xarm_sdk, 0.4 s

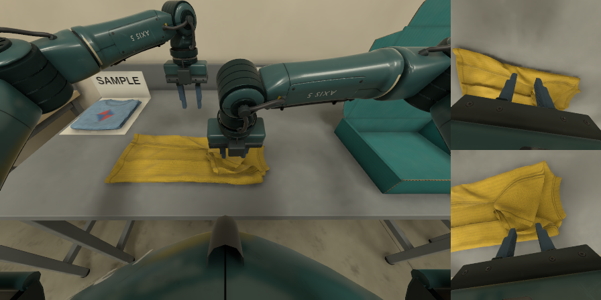R 392 -21 87, 32 -1 -95, 1 -100 1, 40. L 566 106 131, -3 1 -100, 1 -100 -1, 36. Base. Head 0 45. Camera 111 0 380, 71 0 -71, 0 -100 0
right.set_servo_cartesian([391.6, -21.4, 86.5, 179.3, -18.5, 0.8])
right.set_gripper_position(307)
left.set_servo_cartesian([566.0, 106.4, 131.4, -179.6, 1.9, 0.3])
left.set_gripper_position(282)
base.move(0.0, 0.0, 0.0)
head.move(0.0, 45.1)

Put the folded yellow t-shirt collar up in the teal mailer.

right.set_servo_cartesian([380.1, -46.9, 82.8, 180.3, -19.3, 0.5])
left.set_servo_cartesian([558.2, 49.3, 115.9, -178.8, 2.0, 0.3])
left.set_gripper_position(303)
